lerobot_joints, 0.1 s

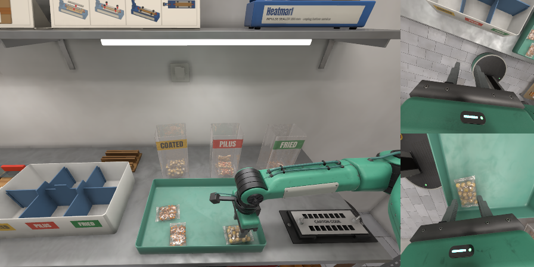R joints 78 51 -97 134 73 -84 -3, 391 -184 877, 0 0 -100, 100 -5 0, 48. L joints 134 102 -100 133 102 -113 35, 329 471 1125, 15 0 -99, 2 -100 0, 36. Torso joints 630. Base. Head -9 34. Camera 141 -12 1439, 81 -12 -57, -15 -99 0
{"right_j1.pos": 78.3, "right_j2.pos": 50.9, "right_j3.pos": -97.1, "right_j4.pos": 133.6, "right_j5.pos": 73.1, "right_j6.pos": -83.7, "right_j7.pos": -2.9, "right_grip.pos": 44, "left_j1.pos": 133.7, "left_j2.pos": 101.6, "left_j3.pos": -100.0, "left_j4.pos": 132.8, "left_j5.pos": 102.3, "left_j6.pos": -112.5, "left_j7.pos": 35.3, "left_grip.pos": 32, "t1.pos": 629.9, "forward.pos": 0.0, "left.pos": 0.0, "turn_left.pos": 0.0, "pan.pos": -8.6, "tilt.pos": 34.4}

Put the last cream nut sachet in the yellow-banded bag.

{"right_j1.pos": 74.6, "right_j2.pos": 50.4, "right_j3.pos": -99.2, "right_j4.pos": 131.6, "right_j5.pos": 68.2, "right_j6.pos": -81.4, "right_j7.pos": -3.9, "right_grip.pos": 44, "left_j1.pos": 133.7, "left_j2.pos": 101.6, "left_j3.pos": -100.0, "left_j4.pos": 132.8, "left_j5.pos": 102.3, "left_j6.pos": -112.5, "left_j7.pos": 35.3, "left_grip.pos": 32, "t1.pos": 630.1, "forward.pos": 0.1, "left.pos": 0.0, "turn_left.pos": 0.0, "pan.pos": -8.6, "tilt.pos": 34.4}
